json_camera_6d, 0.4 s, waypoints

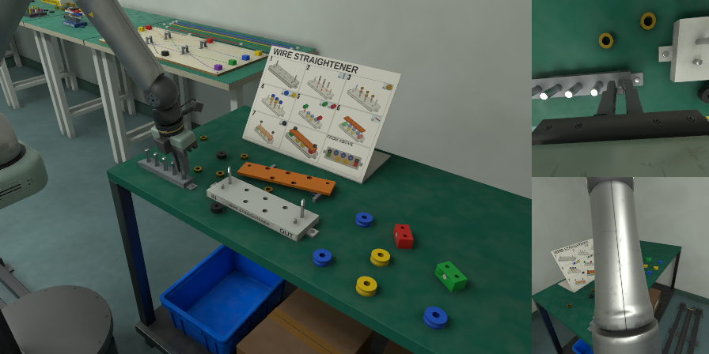R -217 -24 1105, 9 76 65, 79 34 -51, 13. Base. Camera 627, 1 -84 -54
{"arm": {"position": [-0.217, -0.024, 1.105], "rotation": [0.606, -0.558, 0.566, 0.790, 0.339, -0.511], "gripper": 0.013}, "base": [0.000, 0.000, 0.000]}

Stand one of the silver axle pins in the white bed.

{"arm": {"position": [-0.217, -0.034, 1.098], "rotation": [0.606, -0.558, 0.566, 0.790, 0.340, -0.511], "gripper": 0.000}, "base": [0.000, 0.000, 0.000]}
